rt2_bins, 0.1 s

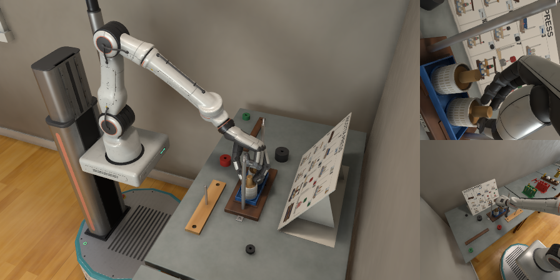R 644 -42 114, 19 -48 -86, 94 34 2, 24, tips 21 44 176, 34 89 178, 9 89 178, -14 58 89, -31 57 80. Base. Camera 914 -966 1055, -32 71 -62, 92 38 -4

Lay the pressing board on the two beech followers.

0 128 128 128 128 128 128 210 128 128 128 128 128 128 128 128 128 128 128 128 129 128 129 128 128 128
